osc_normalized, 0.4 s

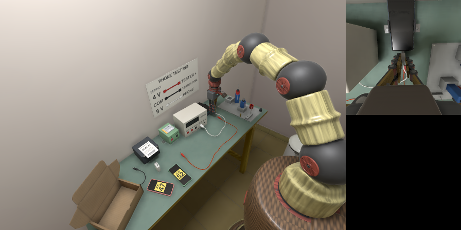R 534 -516 50, 2 -1 -100, -30 -95 0, 11. Base. Camera 203 426 844, 46 -63 -63, -86 -49 -14

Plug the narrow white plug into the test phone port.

[0.012, -0.005, 0.027, 0.000, 0.000, 0.000, 1.00, -0.001, 0.000, -0.001]
